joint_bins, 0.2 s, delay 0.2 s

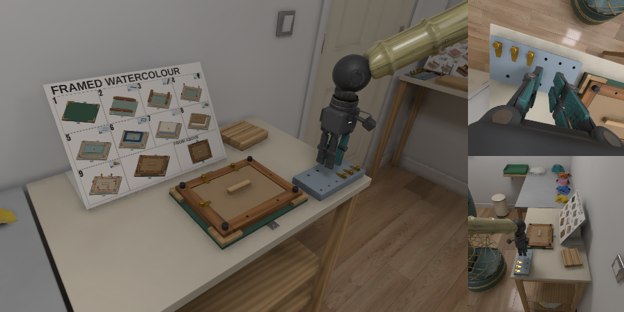R joints 132 53 28 116 103 57 48, 644 -359 886, 0 1 -100, 5 100 1, 23. Torso joints 625. Camera 289 323 1316, 63 -58 -52, -65 -76 5

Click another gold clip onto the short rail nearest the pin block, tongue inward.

131 134 123 131 123 128 127 52 128
